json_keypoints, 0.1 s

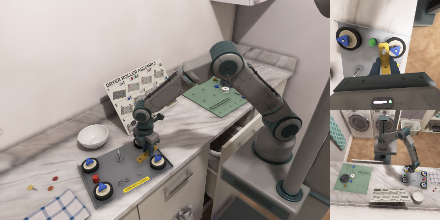R 438 384 88, 0 -2 -100, -100 -10 0, 25. Base. Camera -138 802 821, 60 -55 -59, -70 -72 -4
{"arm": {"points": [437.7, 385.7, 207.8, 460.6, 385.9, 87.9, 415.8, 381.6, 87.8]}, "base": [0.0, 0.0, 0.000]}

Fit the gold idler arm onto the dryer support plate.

{"arm": {"points": [435.2, 442.3, 207.6, 446.0, 440.7, 87.7, 425.7, 441.8, 87.6]}}
